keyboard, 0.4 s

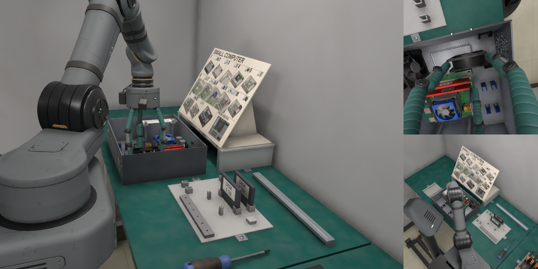R -158 422 960, 3 99 -12, -62 -7 -78, 94. Base. Camera 491, 2 35 94, 100 -5 0

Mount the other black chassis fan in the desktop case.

> f3 s1 x2
